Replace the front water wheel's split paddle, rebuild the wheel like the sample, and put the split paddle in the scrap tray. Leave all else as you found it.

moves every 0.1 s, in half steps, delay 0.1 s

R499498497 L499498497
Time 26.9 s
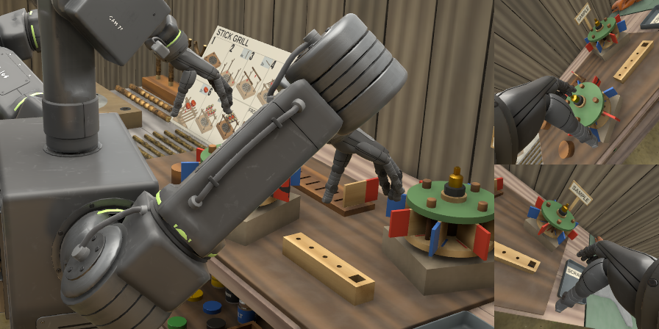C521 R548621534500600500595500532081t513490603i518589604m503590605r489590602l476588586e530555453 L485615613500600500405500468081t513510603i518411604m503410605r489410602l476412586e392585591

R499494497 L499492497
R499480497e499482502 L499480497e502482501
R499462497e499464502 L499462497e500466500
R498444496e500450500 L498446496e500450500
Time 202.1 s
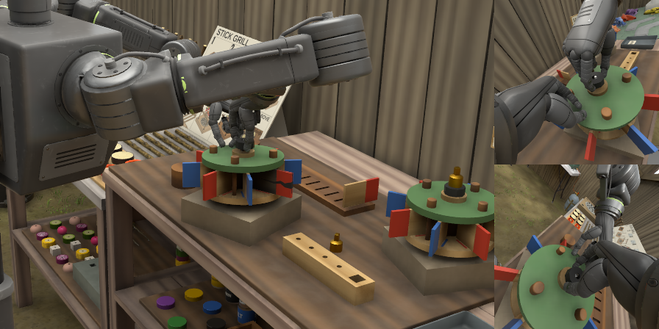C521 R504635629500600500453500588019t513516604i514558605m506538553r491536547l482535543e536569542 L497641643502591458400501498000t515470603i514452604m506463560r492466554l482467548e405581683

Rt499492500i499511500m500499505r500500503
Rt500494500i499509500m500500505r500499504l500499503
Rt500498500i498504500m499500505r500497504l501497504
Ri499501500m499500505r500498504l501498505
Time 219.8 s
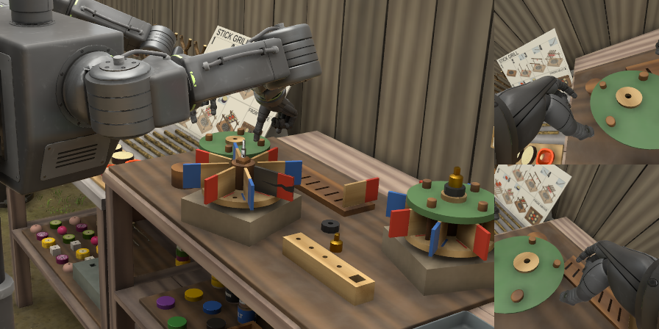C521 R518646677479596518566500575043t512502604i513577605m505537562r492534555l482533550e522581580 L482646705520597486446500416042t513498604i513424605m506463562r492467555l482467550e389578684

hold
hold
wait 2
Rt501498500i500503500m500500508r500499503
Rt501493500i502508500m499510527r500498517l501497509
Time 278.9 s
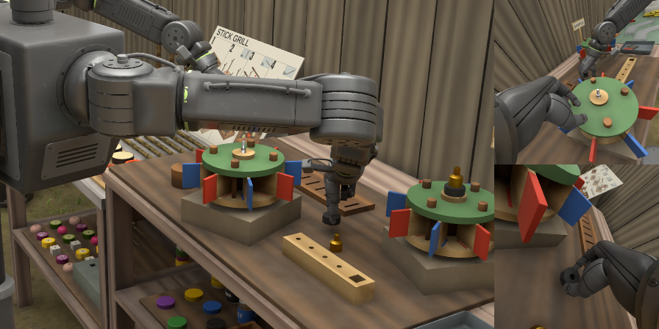C521 R549667620500600500496500600019t513515605i512555606m506536559r492534552l483533548e539588532 L497631642501591458400500498009t513476604i513446605m505463563r492467556l482467550e405570682

R498528499
R498524499498500499500t501517496m500500497r500500498l500500498
R498514499
Rm500500498r500500498l500501498
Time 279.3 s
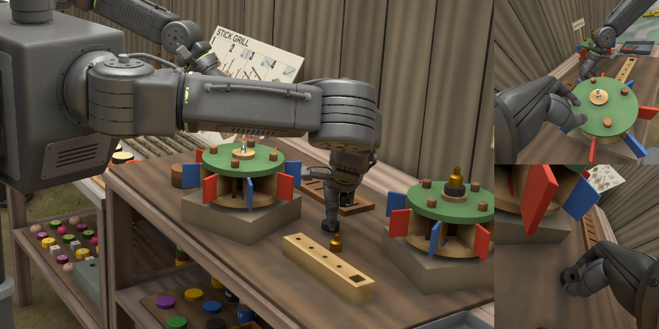C521 R549671620500600500496500600019t513515605i512555606m506537556r492533550l482533546e539591533 L497631642501591458400500498009t513476604i513446605m505463563r492467556l482467550e405570682

hold
hold
Rt500508499i501491498
Rt500499500i500499500r500500501l500499501
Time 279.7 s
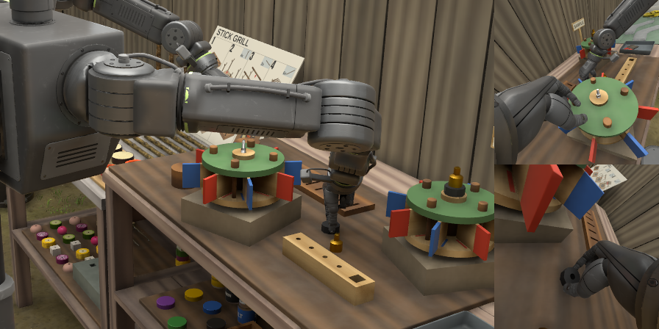C521 R549672620500600500496500600019t512515605i512555606m506537554r492533549l482534544e539591533 L497631642501591458400500498009t513476604i513446605m505463563r492467556l482467550e405570682

Ri500501500
Rt500499500i500502500
Rt500499500i500502500
Rt500498500i500503500
Rt500494500i500509500m500500504r500500502l500500501
Rt500497500m500500505
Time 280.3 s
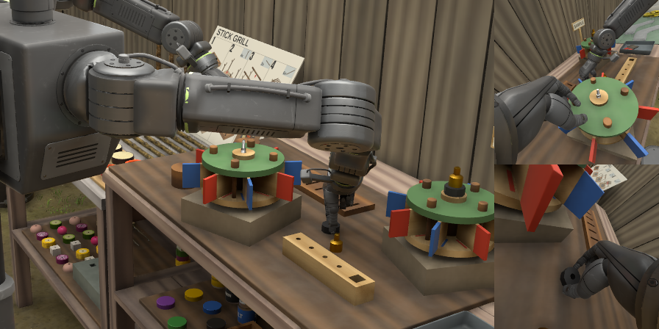C521 R549672620500600500496500600023t512512605i512558606m506537554r492533549l482533545e539591533 L497631642501591458400500498009t513476604i513446605m505463563r492467556l482467550e405570682

Rt501500500m500500505r500501504l500501503
Rt500503500m499500505l500500503
Rr500501503
R499500495t500502500r500500502l501499503
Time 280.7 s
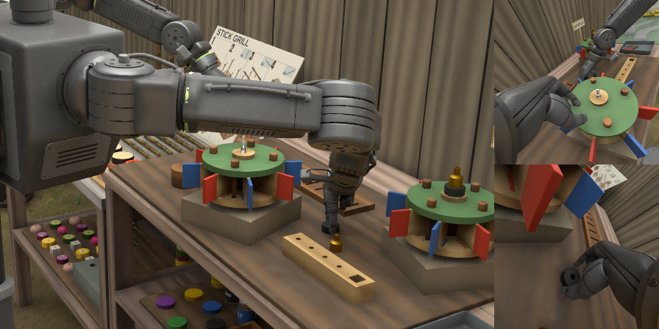C521 R549672620500600500496500600029t513510605i512567606m506536560r492534553l482533547e539591533 L497631642501591458400500498009t513476604i513446605m505463563r492467556l482467550e405570682

R498500492500498500500m500500501
R498502492500494500500
R497502494
hold
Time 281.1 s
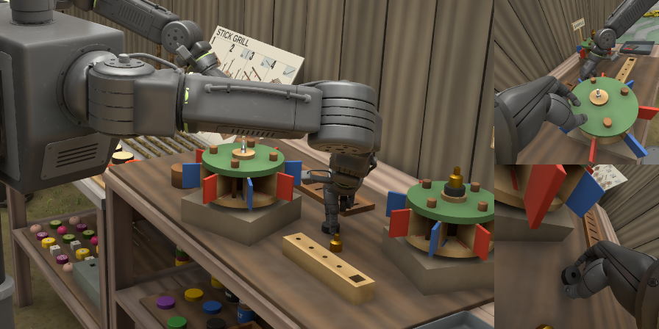C521 R549672619500600499495501600027t512512605i512567606m505536562r492534555l482532550e539591532 L497631642501591458400500498009t513476604i513446605m505463563r492467556l482467550e405570682

R498500496500498500500
R498498499
R498498499
hold
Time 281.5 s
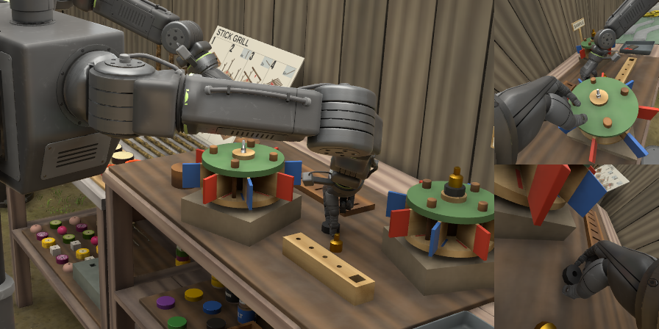C521 R549672618500600500493500600027t512512605i512567606m505536562r492534555l482532550e539592532 L497631642501591458400500498009t513476604i513446605m505463563r492467556l482467550e405570682

Rt500505500i500494500
R499498502
Rt500505500i500493500
R499500502t500505500i500492500
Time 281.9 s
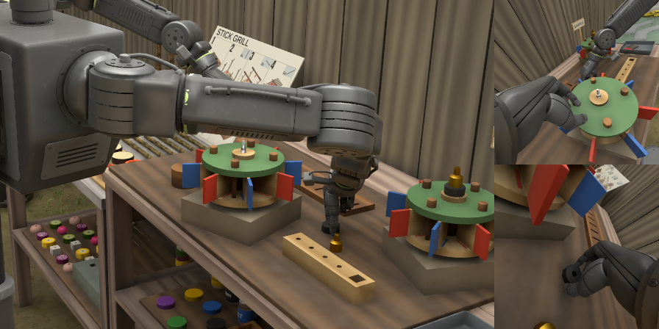C521 R549672619500600499493501600021t513516605i512562606m505536562r492534555l482532550e539592532 L497631642501591458400500498009t513476604i513446605m505463563r492467556l482467550e405570682

Rt500505500i500492500
Rt500503499i500494498
Rt501509498i502490497m500500499r500500499l500501499
Rt501515496i502485495m500500497r500500497l500500498
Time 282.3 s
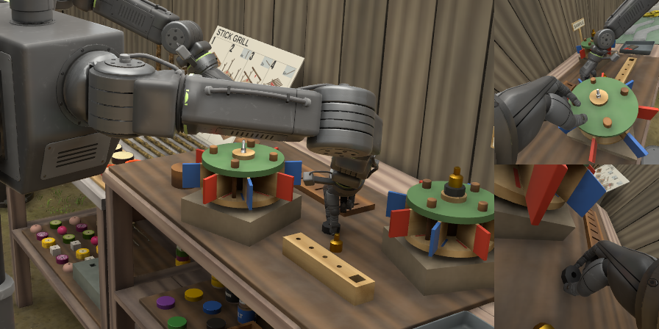C521 R549673619500600499493501600019t512516605i512558606m505536562r492534555l482532550e539593532 L497631642501591458400500498009t513476604i513446605m505463563r492467556l482467550e405570682

R498496499t501517496i502485496
R497490498t501517496i502485496m500500497l501500498
R497478498m500500497r499500498l501500498
R497462498r499500498
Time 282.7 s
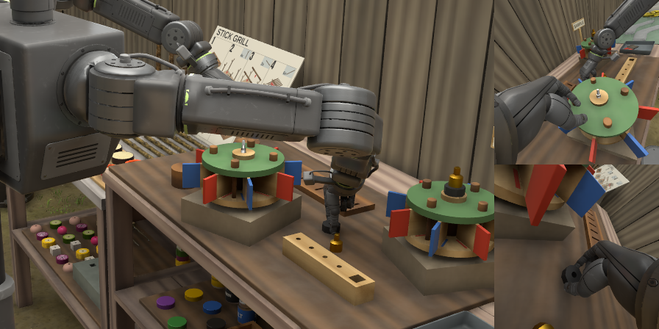C521 R549672619500600499493501600017t512517604i512558605m505536558r492534552l483533548e539592532 L497631642501591458400500498009t513476604i513446605m505463563r492467556l482467550e405570682

R498460499m500500497r500500498l500500498
hold
R498488499m500500498r500500498l500500498
hold
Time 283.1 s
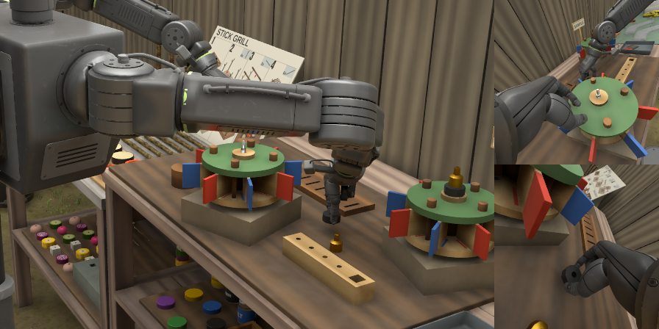C521 R549667619500600499493500600017t512517604i512558605m505536555r492534550l482533546e539590530 L497631642501591458400500498009t513476604i513446605m505463563r492467556l482467550e405570682

Rm500501498r500501498l500501498
hold
R498472499 L497502498
R498424499e500462488 L497510498e502506501
R498380499500498500500r499501499l500501499e499442481 L497516498
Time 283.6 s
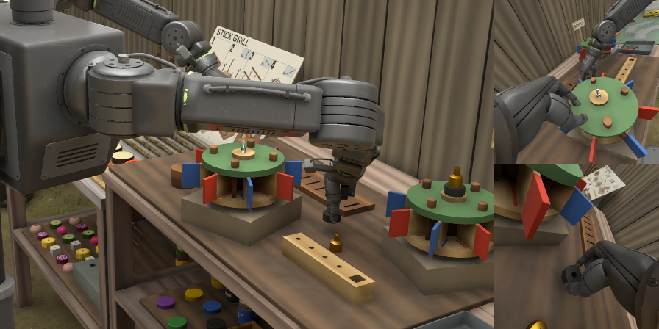C521 R549666619500600499493501600018t512517604i512558605m505537553r492535548l482534544e539589530 L497631642501591458400500498009t513476604i513446605m505463563r492467556l482467550e405570682

R496358500500496500500e497438477 L497520498
R493354500500484500500e496452479 L498520499
R490354501500468500500e496462491 L498522499
R474372506500450500500e498474508 L498522499
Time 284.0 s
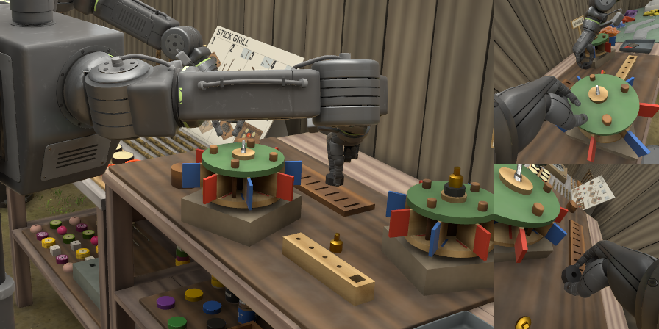C521 R549644619500600500490500600018t512517604i512558605m505537553r491535547l482535543e539579526 L497635642501591458400500498009t513476604i513446605m505463563r492467556l482467550e406571682

R448404510499438502500e499484525 L498522499
R419442516499430502500e500494539 L498516499
R398472520499426502500e501500551 L497510501
R385490524499424502500
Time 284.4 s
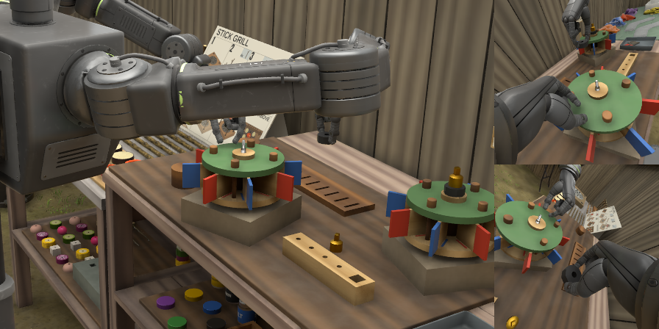C521 R542626620500600500459500591018t512517604i512558605m505537553r491535547l482535543e538575528 L497638642501591458400500498009t513476604i513446605m505463563r492467556l482467550e407572682

R378500524501426503500
R377504526501426503500
R382504524502430501500e492508578
R395504523500436500500
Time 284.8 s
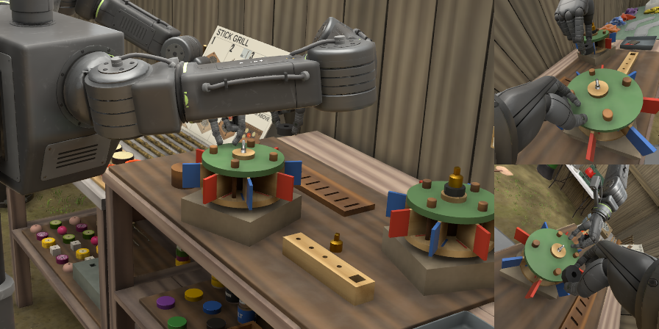C521 R522625625500600500424500565018t512517604i512558605m505537553r491535547l482535543e538577538 L497639642501591458400500498009t513476604i513446605m505463563r492467556l482467550e407573682

R414506517500448500500
R438512511499462502500
R465518505
R484516500
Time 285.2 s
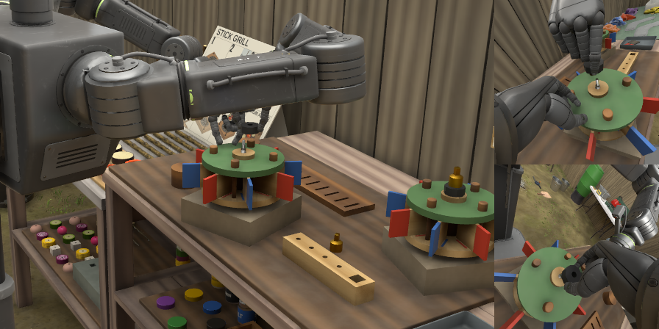C521 R506626628500600500407501536018t512517604i512558605m505537553r491535547l482535543e536578549 L497639642501591458400500498009t513476604i513446605m505463563r492467556l482467550e407573682

hold
hold
R499500497
hold
